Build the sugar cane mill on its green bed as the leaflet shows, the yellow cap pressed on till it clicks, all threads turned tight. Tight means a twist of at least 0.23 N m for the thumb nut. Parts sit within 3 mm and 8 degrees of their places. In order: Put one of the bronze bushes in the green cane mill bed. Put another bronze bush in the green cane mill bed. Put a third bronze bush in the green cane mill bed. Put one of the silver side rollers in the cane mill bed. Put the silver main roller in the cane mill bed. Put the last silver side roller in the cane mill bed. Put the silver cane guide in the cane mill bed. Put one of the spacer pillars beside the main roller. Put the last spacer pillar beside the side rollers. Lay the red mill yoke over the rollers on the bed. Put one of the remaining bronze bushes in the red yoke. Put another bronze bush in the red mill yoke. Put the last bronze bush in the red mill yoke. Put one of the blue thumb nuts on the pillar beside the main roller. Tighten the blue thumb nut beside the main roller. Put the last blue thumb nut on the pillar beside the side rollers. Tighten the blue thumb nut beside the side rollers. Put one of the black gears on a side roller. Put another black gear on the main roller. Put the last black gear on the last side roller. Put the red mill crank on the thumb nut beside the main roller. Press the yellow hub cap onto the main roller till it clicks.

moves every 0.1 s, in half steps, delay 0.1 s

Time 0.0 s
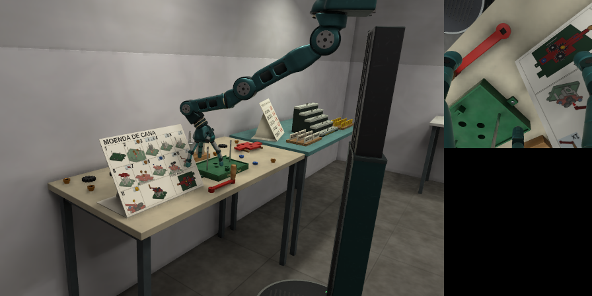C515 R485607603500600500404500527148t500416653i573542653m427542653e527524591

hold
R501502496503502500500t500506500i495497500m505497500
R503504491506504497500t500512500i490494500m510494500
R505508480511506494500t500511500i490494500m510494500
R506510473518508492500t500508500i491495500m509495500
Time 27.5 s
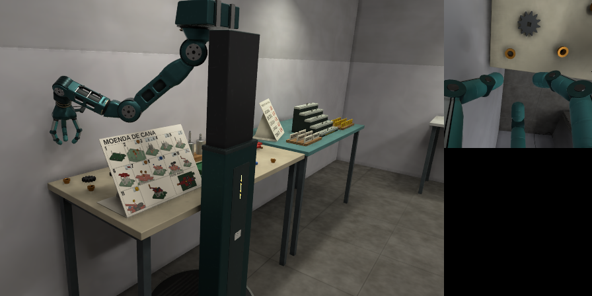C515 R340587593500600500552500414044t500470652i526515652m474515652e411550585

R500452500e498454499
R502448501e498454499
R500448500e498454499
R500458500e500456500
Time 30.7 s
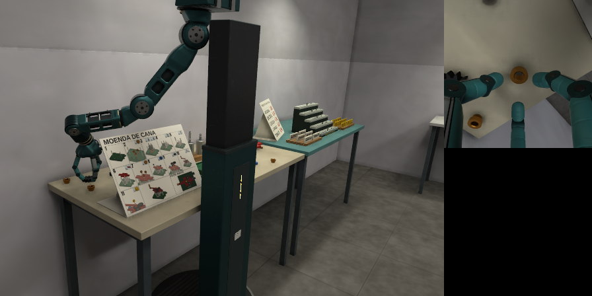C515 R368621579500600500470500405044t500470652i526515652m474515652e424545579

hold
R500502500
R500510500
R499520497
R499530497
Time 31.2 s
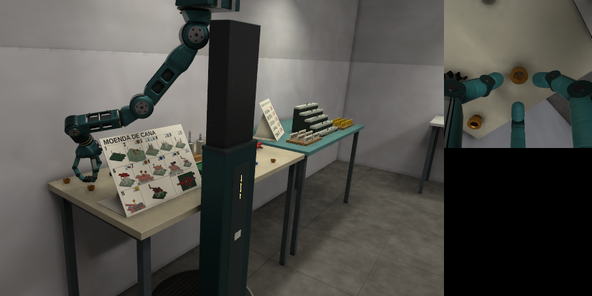C515 R368622579500600500470500405044t500470652i526515652m474515652e424545579

R499534497
R500532500
R500524500
R500516500
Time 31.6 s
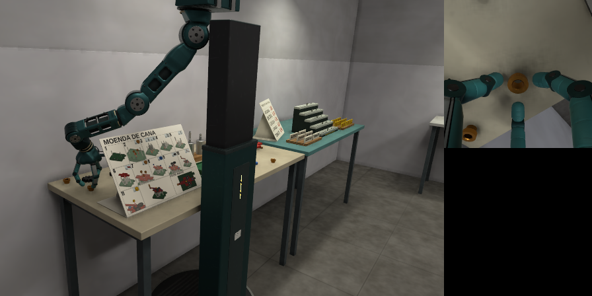C515 R368629579500600500470500405044t500470652i526515652m474515652e419541577

R500510500
R502506501
hold
hold
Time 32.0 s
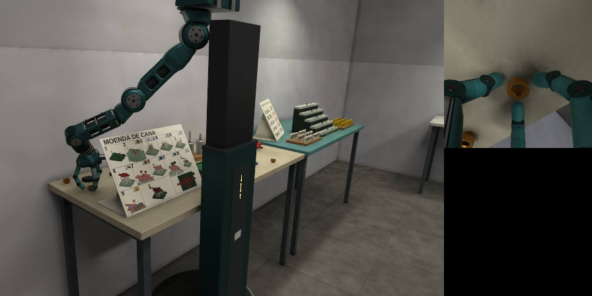C515 R368632579500600500470500405044t500470652i526515652m474515652e417539577

R500500500t500504500i497498500m503498500
Rt500509500i492495500m508495500
R498500499500498500500t500512500i490494500m510494500
Rt500508497i490494496m510494496
Rt500517492i477487487m522487487
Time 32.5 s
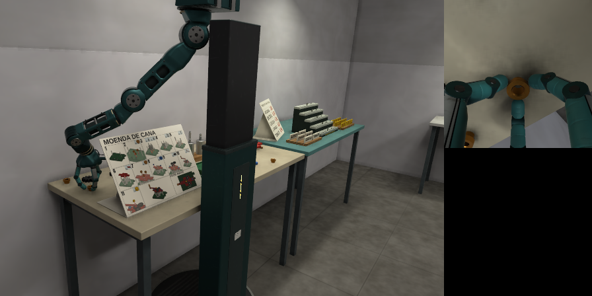C515 R368632579500600500470500404028t500478653i520511653m480511653e416538577

Rt500526485i468481476m532482477
R502500501t500527484i467481475m533481475
Rt500528483i466480473m533481474
R500492500
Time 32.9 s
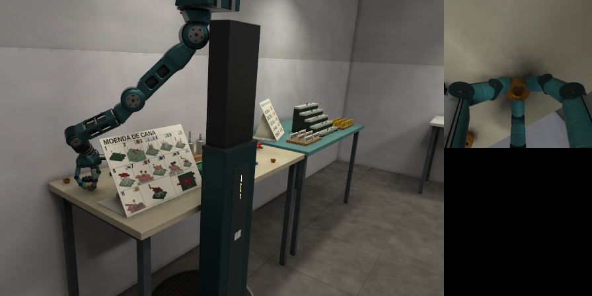C515 R368632579500600500471500404022t500481651i517510651m483510651e416538577

R498482499
R496466500502496501500
R494450499504490500500
R497428501505488502500
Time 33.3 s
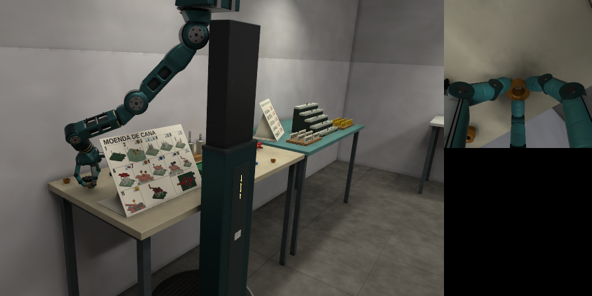C515 R368628579500600501472501404022t500481651i517510651m483510651e420542577

R504412502507486503500
R510400502510480507500
R511396500510474511500
R513400501513472515500
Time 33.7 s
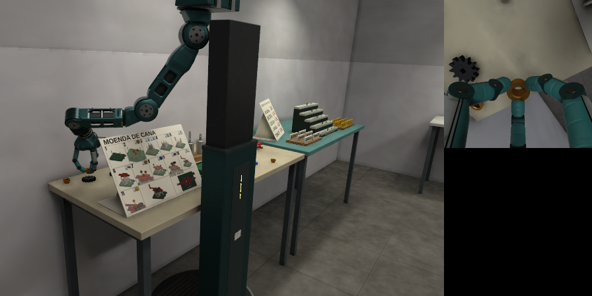C515 R368613579498600505481504402022t500481651i517510651m483510651e430548578

R514404502517472516500
R523408503517472516500
R532412507517472516500
R547420523518476514500
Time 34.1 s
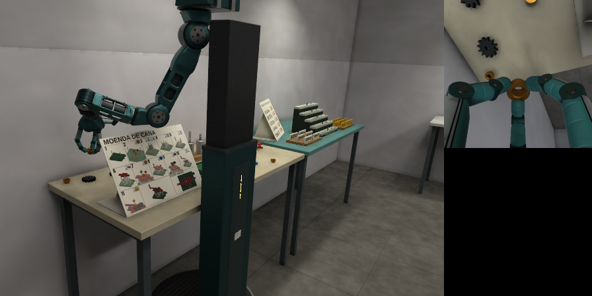C515 R371589580483598514502514401022t500481651i517510651m483510651e440554578

R558428541516482509500
R562444562513490501500
R562458578508498497500
R559472585505504493500
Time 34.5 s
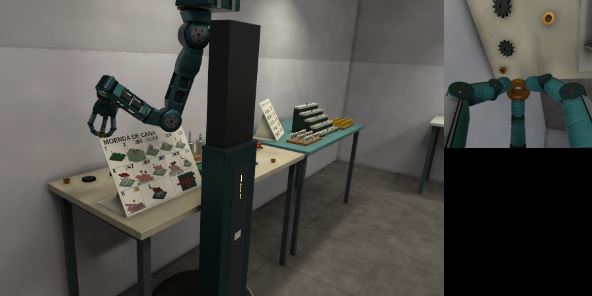C515 R381575586474594520514524404022t500481651i517510651m483510651e451558582

R557480589506508492500
R560484588505512489500
R558484581505512489500
R537490549503508493500
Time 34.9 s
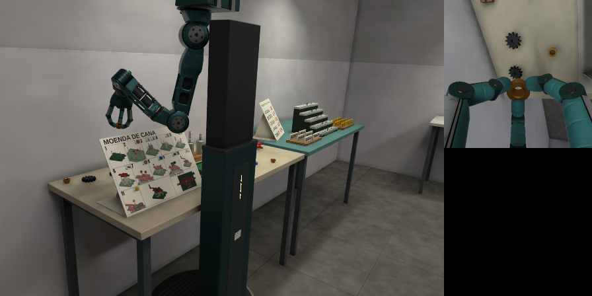C515 R395569606480595524511527404022t500481651i517510651m483510651e458560588

R513498519
hold
hold
hold
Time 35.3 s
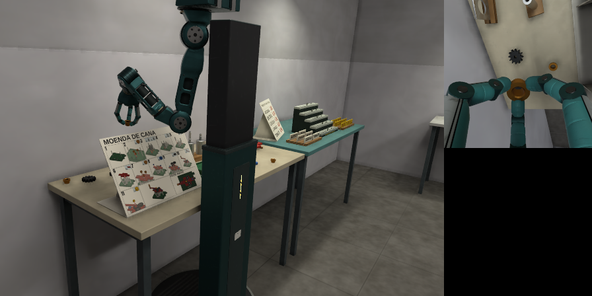C515 R400568613484595526508527404022t500481651i517510651m483510651e460561590

hold
R528494534500508496500
R558490567501516492500
R574490581500522491500
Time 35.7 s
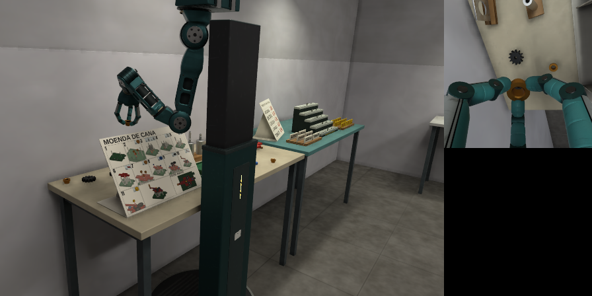C515 R402568615486595527507528404022t500481651i517510651m483510651e461561590

R576492580499524488500
R577494578499528488500
R579498574498530490500
R581504569495532491500
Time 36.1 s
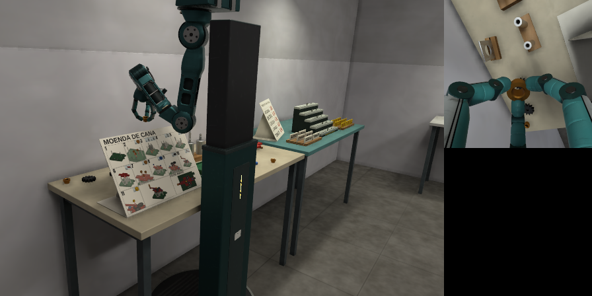C515 R418566632497596527492526404022t500481651i517510651m483510651e465561593

R585508566492534492500
R590512559490536493500
R592516549488536497500
R593520537489534500500
